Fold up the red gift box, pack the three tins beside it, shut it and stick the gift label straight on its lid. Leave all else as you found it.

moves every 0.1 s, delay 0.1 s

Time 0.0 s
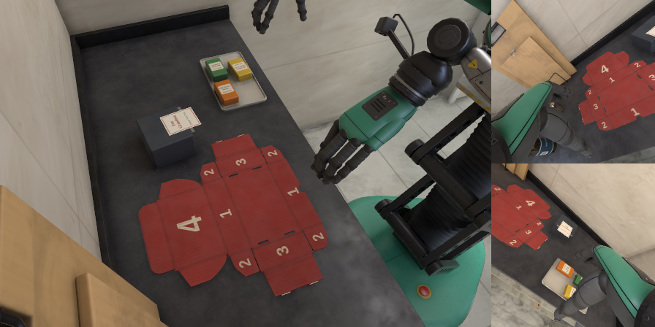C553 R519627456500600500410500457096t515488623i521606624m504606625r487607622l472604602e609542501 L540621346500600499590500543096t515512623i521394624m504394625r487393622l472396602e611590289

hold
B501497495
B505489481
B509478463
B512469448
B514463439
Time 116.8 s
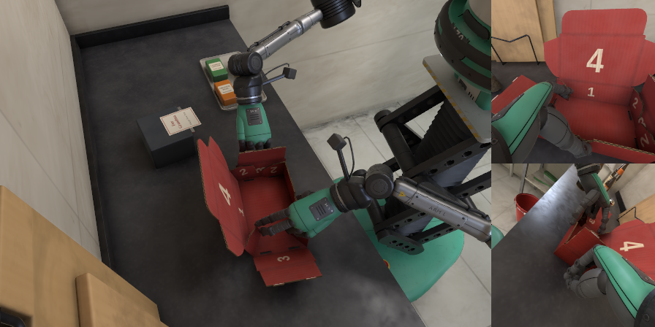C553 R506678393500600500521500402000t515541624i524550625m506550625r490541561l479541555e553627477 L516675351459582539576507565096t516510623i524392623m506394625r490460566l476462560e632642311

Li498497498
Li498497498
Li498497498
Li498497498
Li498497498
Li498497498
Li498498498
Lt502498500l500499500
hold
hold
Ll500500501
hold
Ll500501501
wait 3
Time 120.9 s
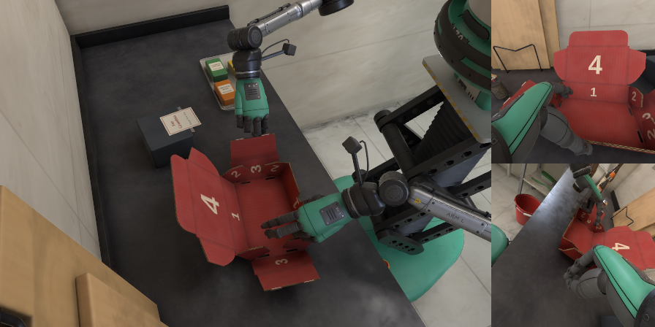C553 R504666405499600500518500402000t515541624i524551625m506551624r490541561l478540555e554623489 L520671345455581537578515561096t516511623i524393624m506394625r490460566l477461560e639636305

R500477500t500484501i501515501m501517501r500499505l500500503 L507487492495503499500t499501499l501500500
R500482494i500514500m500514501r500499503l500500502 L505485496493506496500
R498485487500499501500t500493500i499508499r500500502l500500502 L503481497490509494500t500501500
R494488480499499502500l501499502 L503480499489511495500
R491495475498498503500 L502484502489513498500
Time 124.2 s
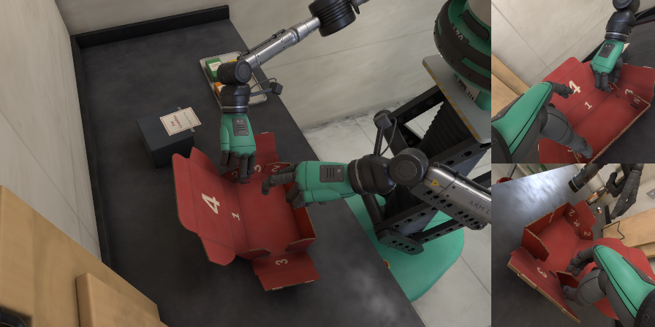C553 R492675378480597486531492405023t515528624i524566625m506565626r491540566l479539560e551625465 L521651347470595513595531492096t515512623i524393624m506394625r490460566l478461560e628612289

Rt500504500i500496500m500494500
Ri500496500m500494500
Rt500504500i500496500m500494499
Rt500504500i500496500m500494499
Rt500504500i500496500m500495500
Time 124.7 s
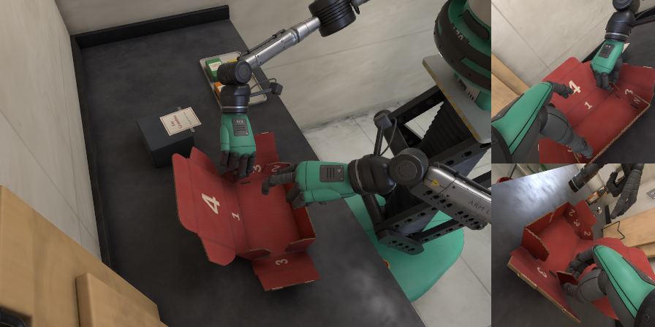C553 R492675378480597486531493405010t515533624i524560625m507556625r491540566l479539560e551625465 L521651347470595512595531492096t515512623i524393624m506394625r490460566l478461560e628612289

Rt500504500i500495500m500495500
Rt500504500i500495500m500496500
Rt500504500i500495500m500499500
Rt500499500i500495500
Rt500504499i499499500m499497499
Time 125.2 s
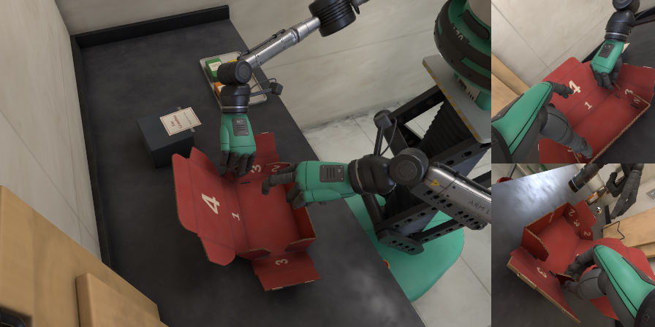C553 R492674378480597486531493405002t515537625i524553626m507553626r491540566l479539560e550625465 L521651347470595512595531492096t515512623i524393624m506394625r490460566l478461560e628612289

Rt501514495i498495498m499491496r500501498l500500498
Rt503525490i497491495m499487493r500500497
Rt503527487i498489494m499486491l500500497
R503501502500501506500t503527488i498488494m497485492r499500497e502503514 L499500504
R507502505499503513500r500500497l501500498 L498501510500499500500
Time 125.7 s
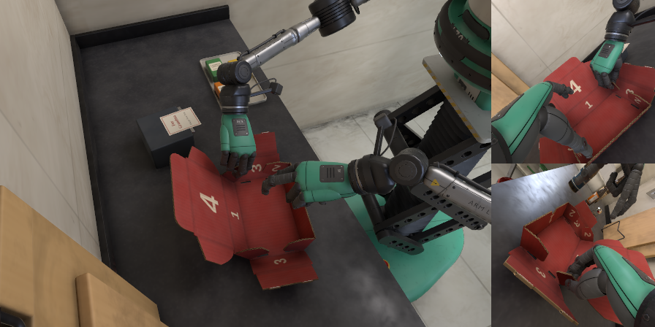C553 R492675378477596486530494405000t515540624i524552624m506551625r490540563l479539557e551625467 L520651347470595513595531493096t515512623i524393624m506394625r490460566l478461560e627613289

R511504510499505517500r500500497l501501498 L496501516499498500500
R513506515498505519500r500500497l501501498 L494500521499497500500
R513508518498505520500i496489495m497485491l500500498 L493500523499497500500
R512509520498505520500r500500497l500500498 L493501523499497500500
R511510519497505518500 L493502523499498500500
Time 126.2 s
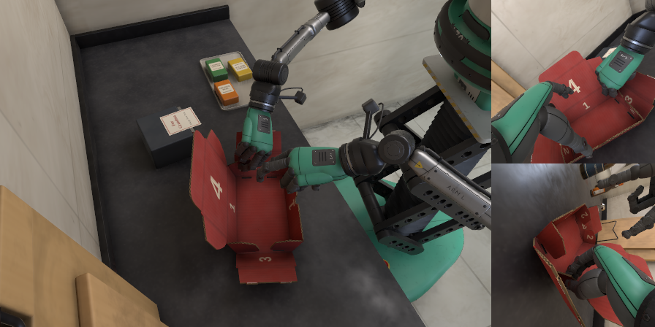C553 R497676385444582487523500403000t515539624i523552624m507551625r490540559l479540553e559632486 L518652357470595510595531497096t515512623i524393624m506394625r490460566l478461560e620626296

R509511516497504516500 L494502523499498500500
R507512511498504514500r499501499l500501499 L494501520499498500500
R505513507499504512500 L495501515499498500500
R503511504499503507500 L491500507
Rt502528487m499487493r500501499l500501499 L486500501e489501504
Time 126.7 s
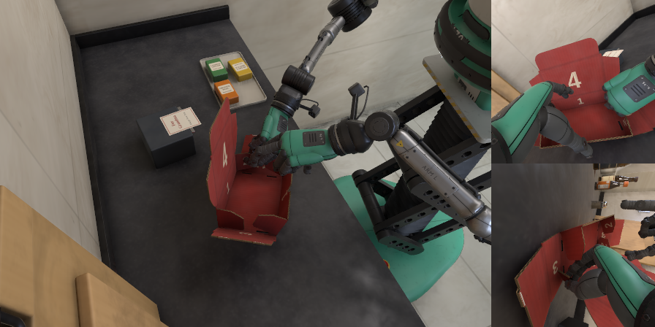C553 R500679389426565486517499401000t516538624i522552624m506550625r490541557l478541552e570639492 L514652366470595507595531499096t515512623i524393624m506394625r490460566l478461560e613634304

R500507502501501500500 L482500497e489499503
L482500496e490500503
Rr500502499 L484500497e491500503
L487500497
L489499497
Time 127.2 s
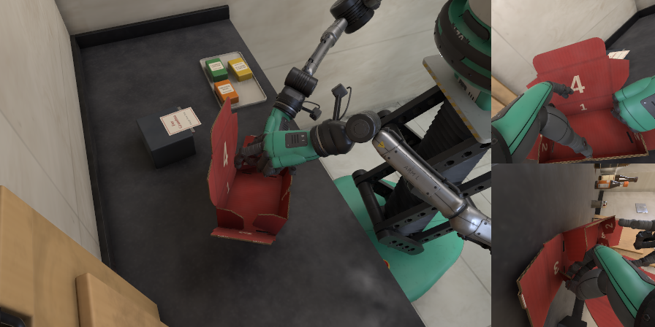C553 R500679389425565487517499401000t514538624i522552624m503550624r490543556l478542551e571640492 L506652364470595507595530499096t515512623i524393624m506394625r490460566l478461560e607633306

L491500498
hold
L498500500
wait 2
R499504502
R499503502 L500500499
R499502502 L504500494500502500500
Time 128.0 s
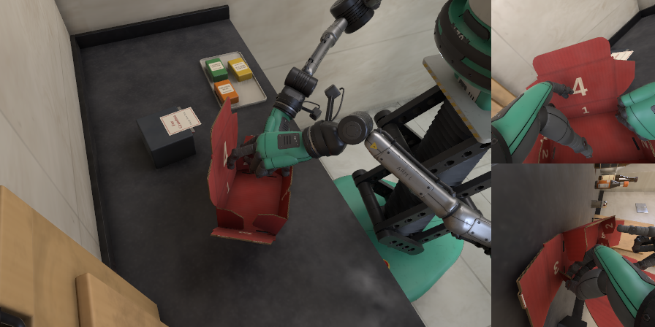C553 R500679389425565487517499401000t514538624i522552624m503550624r490543556l478542551e571640492 L503652364470595507595531499096t515512623i524393624m506394625r490460566l478461560e606633307

R499501502 L508499488500504499500
R499500501t502528487 L513498481500507498500
R499499501 L516498476500509497500
R499499501 L518499473499510496500
R499499501 L517499474499509496500
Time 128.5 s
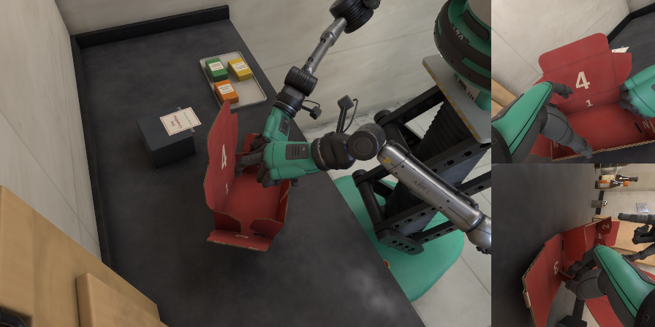C553 R500679390426565487517500401000t514539624i522552624m503550625r490543556l478542551e571639493 L510652355474596510595527488096t515512623i524393624m506394625r490460566l478461560e615623296

L516503479500503495500
L516508484500496493500
L515511488499492491500
L513514490499490491500
Rt501527487 L511517492499491492500
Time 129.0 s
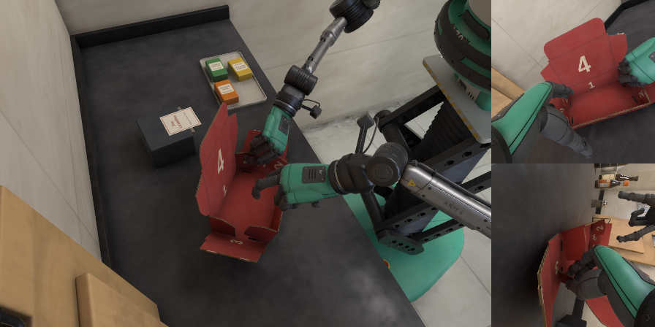C553 R500678390426566487516500401000t514539624i522552624m503550625r490543556l478542551e571639493 L518655345485598509598516490096t515512623i524393624m506394625r490460566l478461560e621617291

L510520494499493494500
L507518496499495496500
L504514498500497497500
L502508499
hold
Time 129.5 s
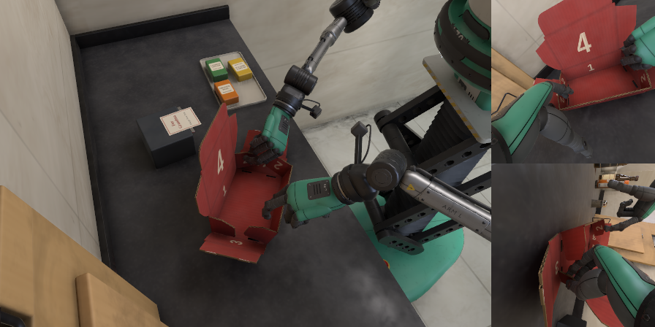C553 R500678390426566488516500401000t514539624i522552624m503550625r490543556l478542551e571639493 L523664343493600507600507500096t515512623i524393624m506394625r490460566l478461560e622619292

hold
Rt500527487m502486492
L499501499500502499500
L492509497500510496500
Rm500487493 L486517494499517493500
L490520496499514492500
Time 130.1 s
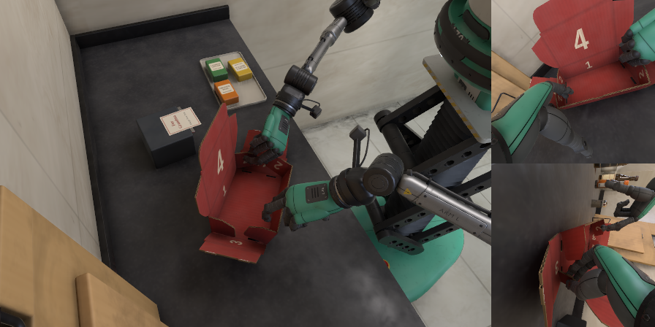C553 R500678390426566488516500401000t514539624i522552624m505550625r490543556l478542551e571639493 L521667342498600507600503491096t515512623i524393624m506394625r490460566l478461560e619619293

Rm499488493 L498519498499506493500
Rm497490494 L504518499499501494500
L507517499499499495500
L513514501500497497500
Rm497488494 L518510504500495499500
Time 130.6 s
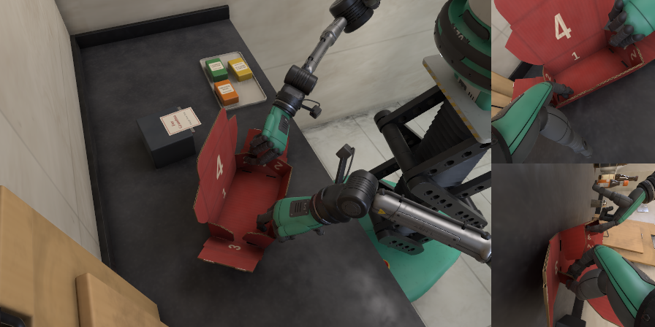C553 R500678390425565487516500401000t514539624i522552624m508551625r490543556l478542551e571639493 L522677341510599505598491483096t515512623i524393624m506394625r490460566l478461560e617622294

L520505510500492500500
L519502515500489500500
L520500520500486500500
R500502501 L520500522500485500500
Rt501527488i499490496m496486493 L519500524500485499500m500502500e502512507
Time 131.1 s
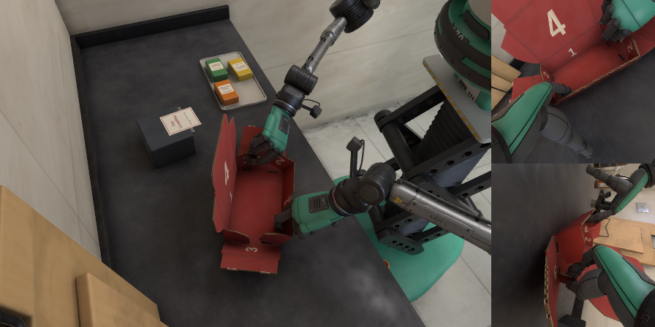C553 R500678390425565487516500401000t514539624i522551624m509552626r490543556l478542551e571639493 L532679348508599507600492502096t515512623i524393624m506393625r490460566l478461560e623624295

L517500524500486499500
L514500521500488500500
L511500518500490500500
Rt502528487i497492496m496486492 L507500514500493499500m500502501
L504499509500496499500
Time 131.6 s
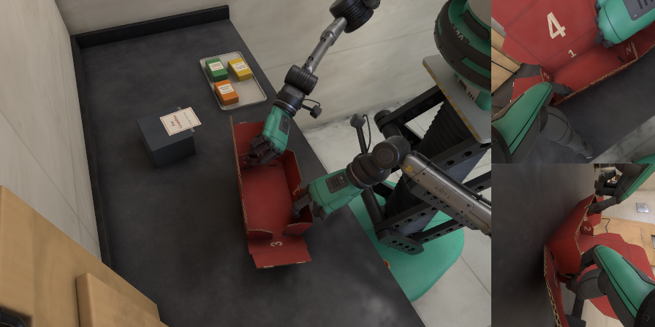C553 R500678390425565487516500401000t514539624i524550624m509552626r490543556l478542551e571639493 L540679359506599509597492524096t515512623i524393624m506393625r490460566l478461560e622631300

L498493504
L493486500499499500500
Rt503528487m497485491 L491477497499500503500m500499500
L492472496500499506500
L492478493504495510500
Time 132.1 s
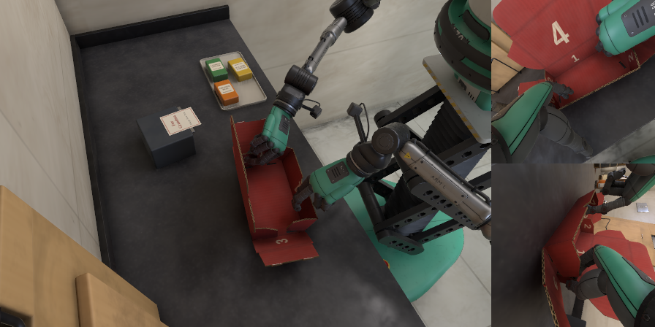C553 R500678390425565487516500401000t514539624i523551624m506552626r490543556l478542551e571639493 L538672360503600508596495527096t515512623i524393624m506395626r490460566l478461560e620631300

L491487491509491514500
L492493490512489516500
L491495490512488517500
Rt505528487m500484491 L490500489512488517500e523495497
L489505488512488517500e522500501
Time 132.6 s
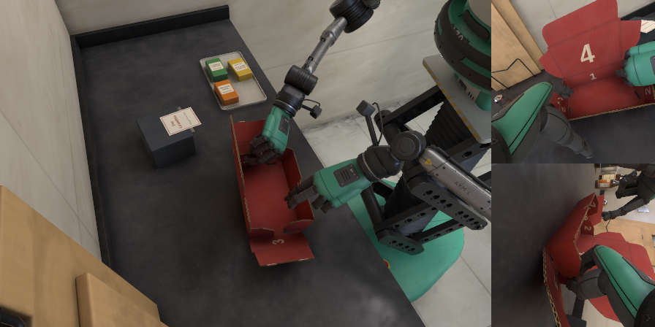C553 R500678390426566488516500401000t513539624i523551624m505552626r490543556l478542551e571639493 L532665355474594524589513544096t515512623i524393624m506394626r490460566l478461560e631627297

L489508487512488516500e522507507
L489509488511488515500e520513512
L493506492507492510500
hold
hold
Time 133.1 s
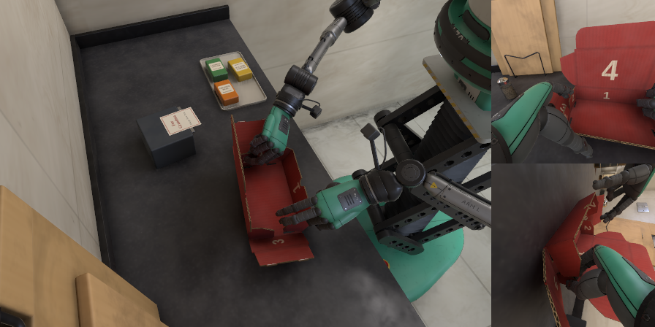C553 R500678390425566488516500401000t514539624i523551624m506551626r490543556l478542551e571639493 L526668350449580532575523562096t515512623i524394624m506394626r490460566l478461560e639631300

hold
R500502500 L496504497498503502500
R500504500 L492507494497505504500
R500505500 L489508494497503503500
R499506501 L487505497499501501500
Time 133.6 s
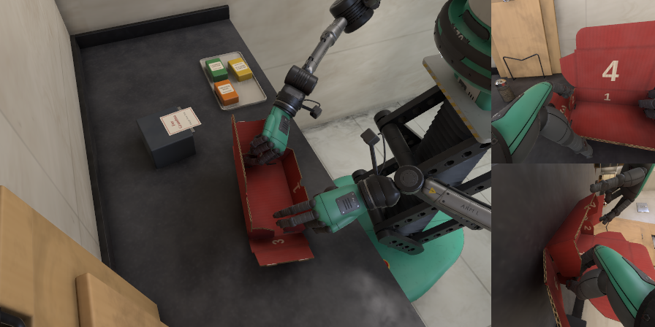C553 R500679390425565487516500401000t514539624i523551624m506551625r490543556l478542551e571640493 L524670349447579532577528558096t515512623i524394624m506394626r490460566l478461560e639631301

R498506501 L485504498501500498500
R498506501 L483503497503500496500
L484503497504500496500
R499506501 L486503498504500496500
L488503498503500495500
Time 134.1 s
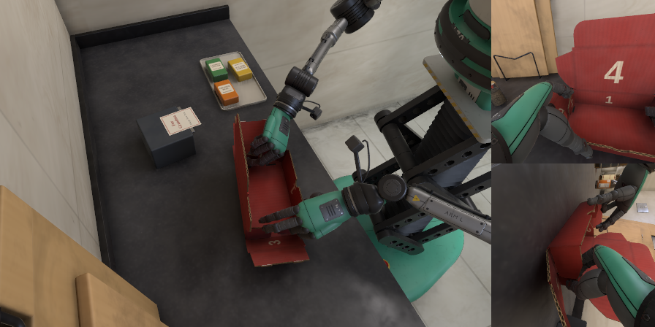C553 R500679390425565487516500401000t514539624i523551624m506551625r490543556l478542551e571640492 L517672348451580535578522558096t515513623i524394624m506394626r490460566l478461560e632633301

L490504498503500495500t500498500
L494506499504500495500t500497501
L496507499504500494500
Rt506527487m498484490 L497508499504499494500
L498509499503499495500t500497501i500501500
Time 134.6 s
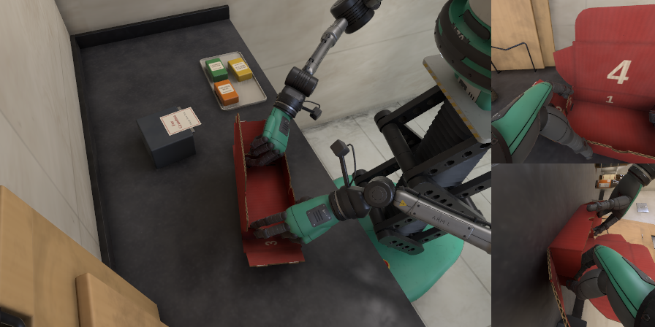C553 R500679390425565487516500401000t514539624i523552624m506551625r490543556l478542551e571640492 L514674347459581541580511559096t515513623i525393624m506394626r490460566l478461560e627632300

L499510500
L498509500501500497500i496502501
L498509500i495504502
hold
Li494506502
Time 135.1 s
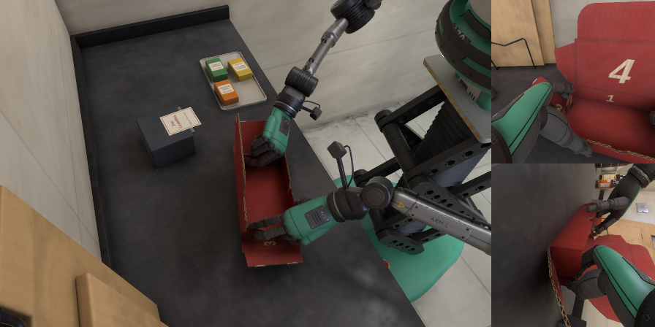C553 R500679390425565487516500401000t514540624i523552624m507551625r490543556l478542551e571640492 L513675347459581542580509560096t515512623i527391623m506394626r490460566l478461560e627632301

Li494506502
L499509500i493507502
L499511501
L499512502502497496500t501499500i493508502
Rt504521491i498493497m498487493 L499512502502495496500i493509503
Rt501507498i499497499m499495498 L498511503501494496500i492510503
R499503501t500499500i500501500m500501500 L498511503501494495500t503498501i492511503
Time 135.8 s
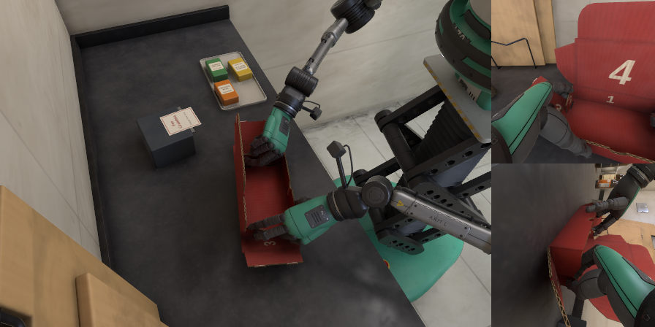C553 R500679390425565487516500401000t514540624i523552625m506552625r490543556l478542551e571640492 L513675348457581540577510563096t514513622i526391623m506394626r490460566l478461560e628635303

R499492500t500499500 L498511502502496495500
R499477500501501498500t501498500i500502500m501501500 Li491511503
R499462500501506495500t500498500i500502500m500501499 Lt505496501i491512503
R500456498501511492500t500495500i500506500m500506499r500499501l500499501 Lt503496501
R500459486500510492500t500491500i501510500m500512499r500499502l500500503 Lt503496501i492513503
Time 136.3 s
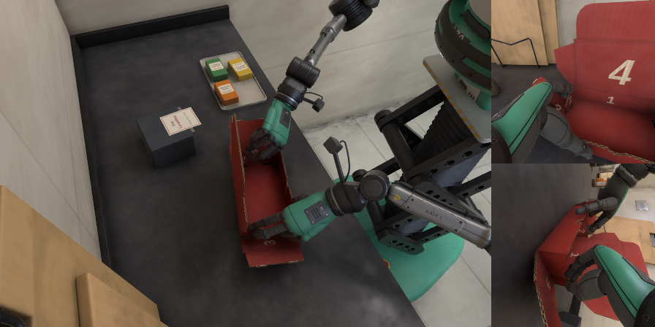C553 R501668391428569492511500401004t514536624i523555625m507554625r490543556l478542551e568638491 L512675349455581538574511566096t516513622i524391623m506394626r490460566l478461560e627636305

R499465472500507493500t501493500m500510500r500498506l501498505 Li492515504
R498470463500506494500r500499504l500499503 Lt502495501i492517504
R497474459500505495500l501498505 Li492518504
R493479457m499501500r500498503 Li492517504
R489484459500501499500r500498503l501499503 L501512500t501496501
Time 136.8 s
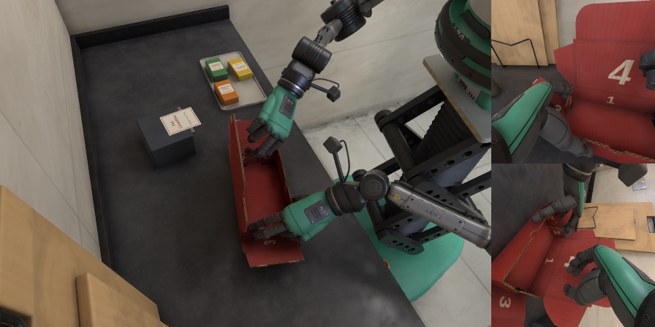C553 R501651375435576501499500400021t515529624i524565625m507565625r490541561l478539557e559635471 L512675348454581538574511566096t516512623i524392623m506394626r490460566l478461560e627637305

R484491473r500499503l500500502
R480497488 Lt500496501
R479501497500500500500r500501501
R481502499m500500501r500501501
R483503499r500501501
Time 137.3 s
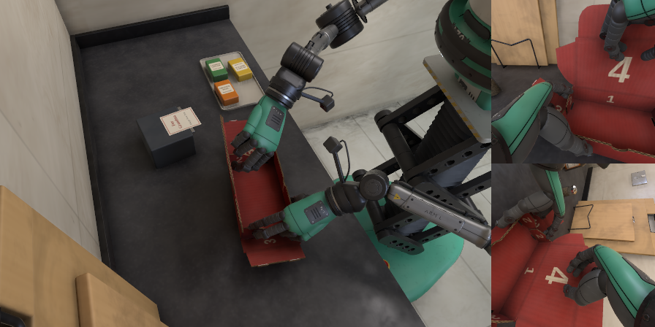C553 R492648365436577502498500400022t515529624i524565625m506565625r490540565l478539560e555631462 L512674349454580538574511566096t517510623i524393624m506394626r490460566l478461560e627637305

R486503499r500500501 Lt499498500
R489503499
R493503499
R502501499 Lt499500501
R511499500
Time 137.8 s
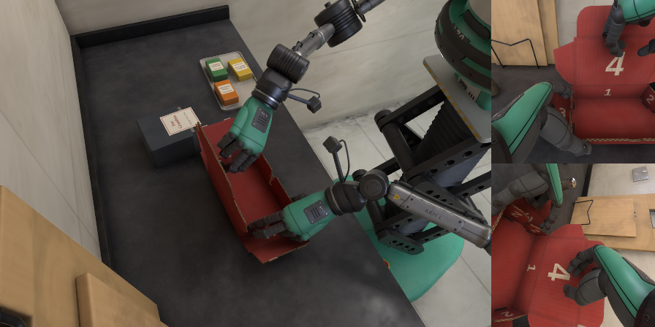C553 R487649365436577501498500400021t515529624i524565625m506565625r490540566l478539560e554629461 L512674349455580538574511566096t516508623i524394624m506394626r490460566l478461560e627636305

R518499505 Lt499500500
R521500513500502498500 Lt500500499
R520502527498510489500
R517504539496519479500
R516506545495523474500 Lt500501501
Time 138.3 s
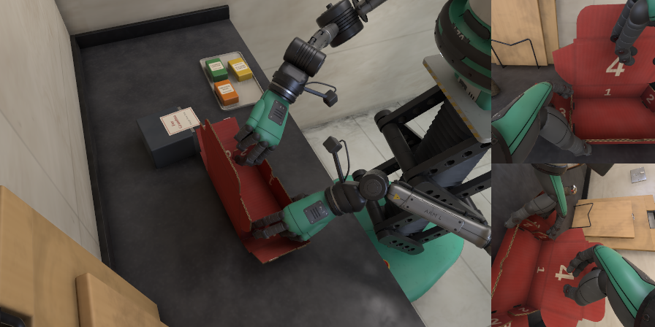C553 R498648374444583505489498401022t515529624i524565625m506565626r490540566l478539560e558635469 L512674349454580538574511566096t515510623i524394624m506394626r490460566l478461560e627636305

R515507546494524473500
R512510547492524475500
R508513548491524478500 Lt501500500
R506516549490523481500
R504517549489524482500
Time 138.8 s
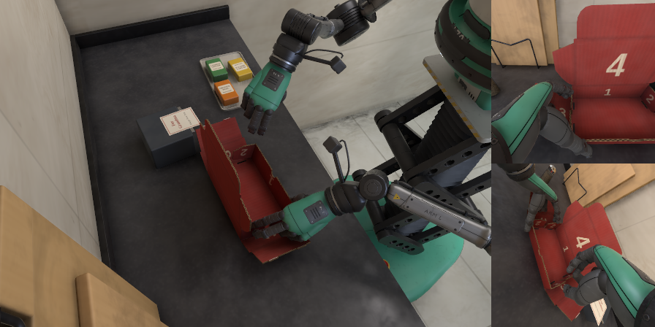C553 R506653396483598507451498413022t515529624i524565625m506565626r490540566l478539560e566640478 L512674349455580538574511566096t515512623i524394624m506394626r490460566l478461560e627636304

R502518547487526483500
R500520544487527485500
R499526537490523490500 Lt499500500
R498530529493517494500
R498522516497509497500
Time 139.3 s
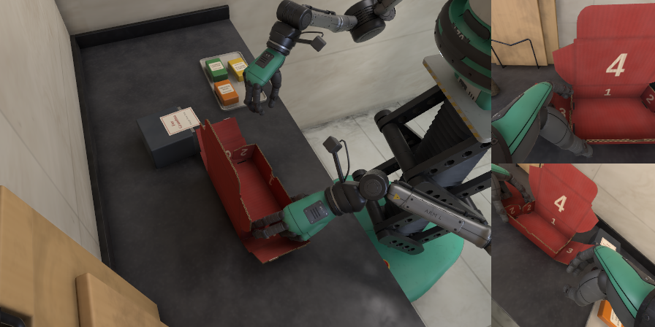C553 R509665421509598484416499446022t515529624i524565625m506565626r490540566l478539560e586648493 L512674349455580538574511566096t515513623i524394624m506394626r490460566l478461560e627636305

Lt500499500
hold
L502513499
R499501499500500499500 Lt500499500
Lt500498500
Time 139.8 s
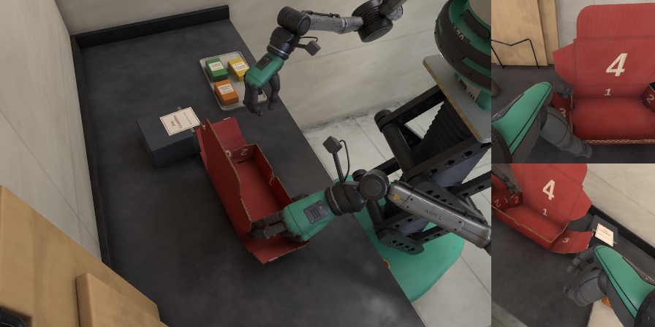C553 R509668423510598482413500450022t515529624i524565625m506565626r490540566l478539560e588648494 L512674348454580538574511566096t515512623i524394624m506394626r490460566l478461560e627636305

Lt501497500
Lt500499501
hold
Lt500499501
Lt500499500
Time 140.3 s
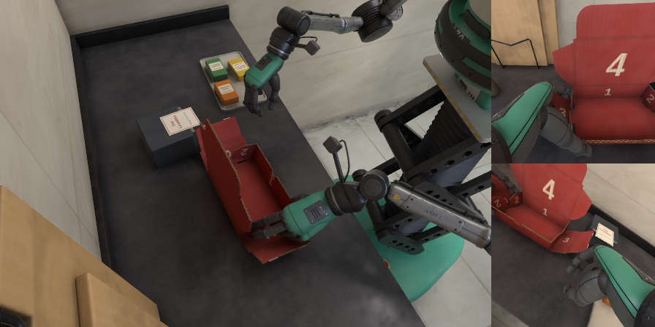C553 R509669423511598482413500450022t515529624i524565625m506565626r490540566l478539560e587648494 L512674349454580538574511566096t515512623i524394624m506394626r490460566l478461560e627636305

hold
Lt500500499
hold
hold
Lt500501501
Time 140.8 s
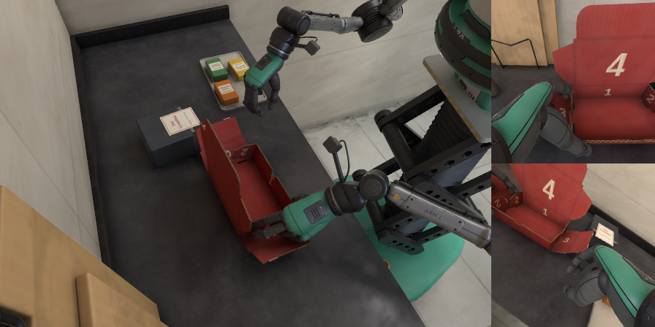C553 R509668423511598482413500450022t515529624i524565625m506565626r490540566l478539560e587648494 L512674348454580538574511566096t515511622i524394624m506394626r490460566l478461560e627636305

Lt500501501
hold
hold
hold
Lt500498501
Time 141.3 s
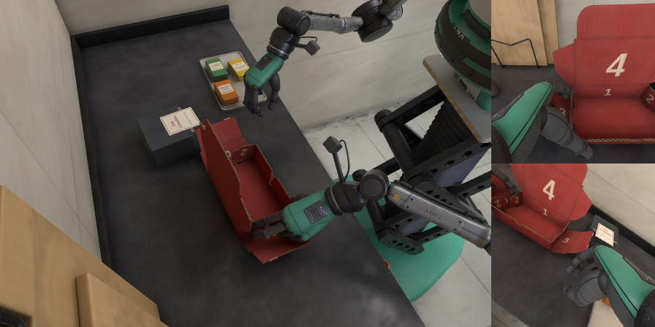C553 R509668423511598482413500450022t515529624i524565625m506565626r490540566l478539560e587648494 L512674349455580538574510566096t515514622i524394624m506394626r490460566l478461560e627636304

R497498495501494501500
R495492484503480503500 Lt500498501
R494486475504467504500
R493485470505462504500 Lt500498501
R493487466505467505500
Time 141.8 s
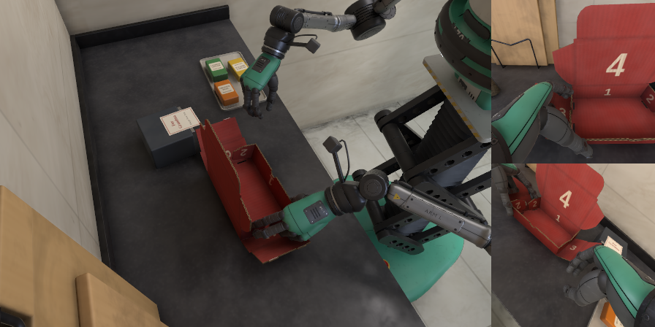C553 R508665417511599490434499424022t515529624i524565625m506565626r490540566l478539560e575643491 L512674349455580538574510566096t515513623i524394624m506394626r490460566l478461560e627636304

R496494459504484506500
R500501453504500506500
R501506449504508506500
R500511455503508506500
R499521474501505503500
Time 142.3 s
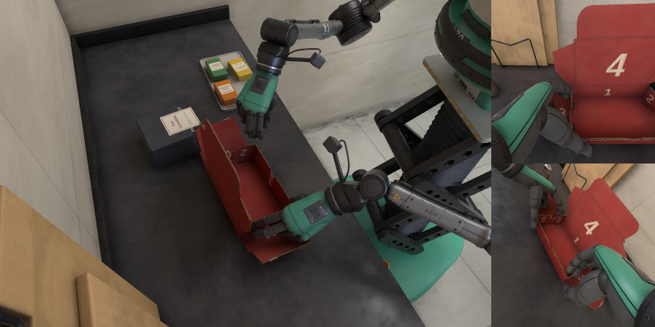C553 R507664394502600500447501415022t515529624i524565625m506565626r490540566l478539560e567642475 L512674349455580538574511566096t515511623i524394624m506394626r490460566l478461560e627636304

R498527492
R497529500
R496527499
R496524498 Lt499500500
R498518498500501500500
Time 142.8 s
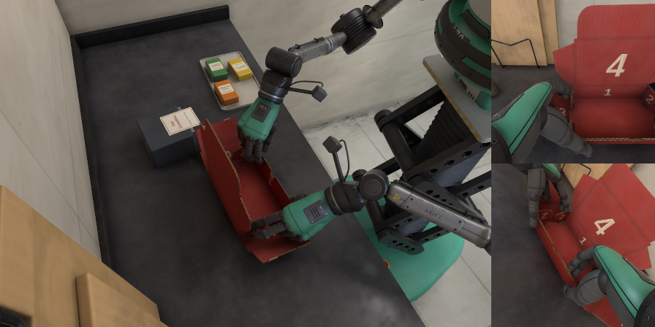C553 R506677390500600500445500417022t515529624i524565625m506565626r490540566l478539560e570645474 L512674349455580538574511566096t515512623i524394624m506394626r490460566l478461560e627636304

R502511498500503500500
R507505498500505500500i500500501 Lt500499500
R512502497500507500500
R516502496500510500500
R519503494500511500500
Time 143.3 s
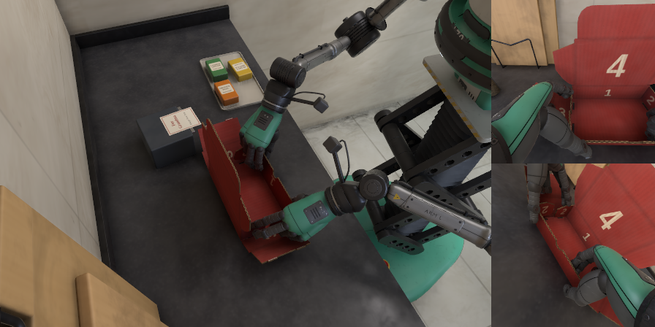C553 R509680389500600500437500422023t515529624i524567626m506565626r490540566l478539560e575648474 L512674348455580538574511566096t514513622i524394624m506394626r490460566l478461560e627636304

R520503493501512499500 Lt502498501
R520502493501512499500i500497499 Lt502497501
R518502493500511499500e510505497 Lt503496501
R516503493500509499500e505502499
R513503494501507499500i500496499e503501499 Lt504496501
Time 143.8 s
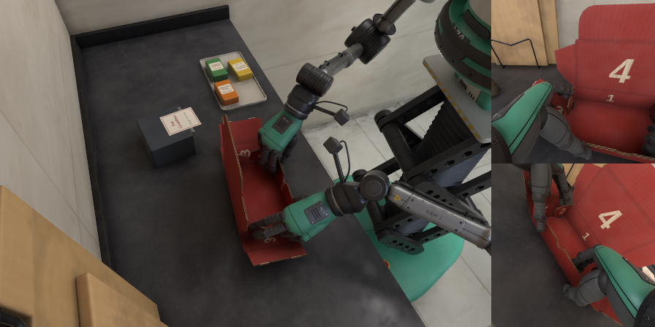C553 R518680386499600499422499437023t515529624i524568626m506565626r490540566l478539560e581651472 L512674348455580538575510566096t513513622i524394624m506394626r490460566l478461560e627636304

R510503495501505499500i500494499e503502497 Lt505496501
R507500495500504499500e501501498 Lt506496501
R503495496i500492498e492497502 Lt507496501
R500486497i500491498e485492504 Lt508497501
R498473499 Lt509497501
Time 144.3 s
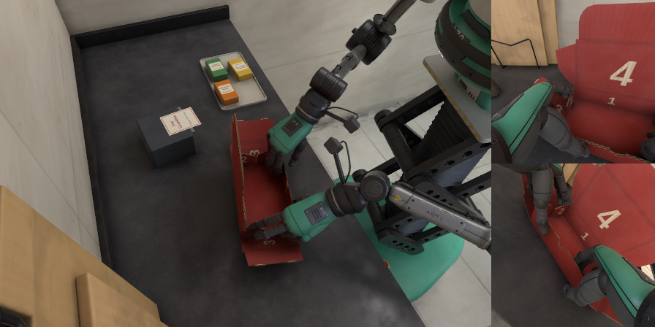C553 R521679384500600500418500443024t515529624i524569626m506565626r490540566l478539560e578650472 L512674348455581538575511566096t512510623i524394624m506394626r490460566l478461560e627636304

R497465505i499491498
R494465518i499490497
R490471531499500499500 Lt507496501
R486480539497502497500i500497499
R483487542495503495500i500504501 Lt504497501
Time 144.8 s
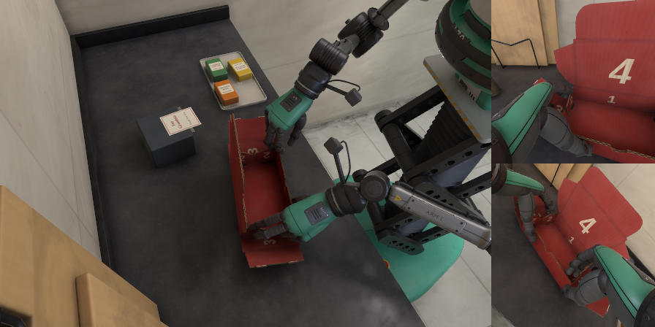C553 R519663393500600498417499444019t515529624i523559623m506565626r490540566l478539560e575647479 L512674348455581538575511566096t518511623i523393624m506394626r490460566l478461560e627636304

R482492543493504495500i500506502
R483496544492504495500 Lt502497501i494515503
R487501544493505495500
R492508541494505496500 Lt501496501i494515503
R495520533496504497500 Lt500496501i494516504
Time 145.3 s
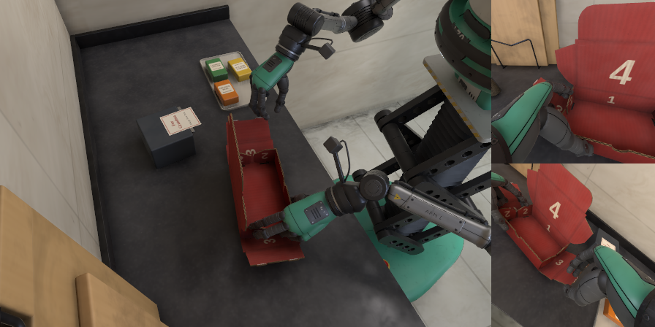C553 R512660416508599485413500451021t515529624i523565625m506565626r490540566l478539560e582645495 L512674348454581538574511566096t518511623i523394624m506394626r490460566l478461560e627636304

R497524522498502498500 Li494517504
R498516510499501499500 Lt500496501i494516504
R498506503 Lt499496500i493515503
Lt499496501
hold
